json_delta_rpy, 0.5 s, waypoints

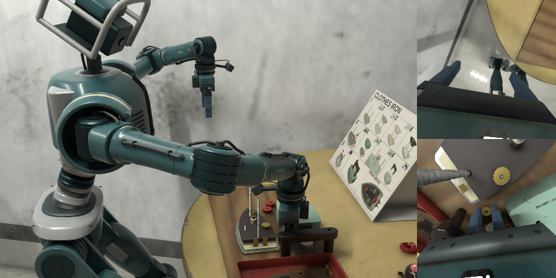R 488 -226 802, 0 0 -100, 32 95 0, 21. L 341 297 1009, 0 1 -100, 0 -100 -1, 110. Base. Camera 203 -1235 1467, 9 93 -35, 99 -10 -4

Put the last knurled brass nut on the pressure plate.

{"right": {"position": {"x": -15.7, "y": 7.6, "z": 142.2}, "rotation": {"roll": -0.3, "pitch": 0.1, "yaw": 0.8}, "grip": 0.00}, "left": {"position": {"x": -0.1, "y": -0.1, "z": -0.2}}, "base": {"forward": -0.2, "left": 0.1, "turn_left": 0.0}}
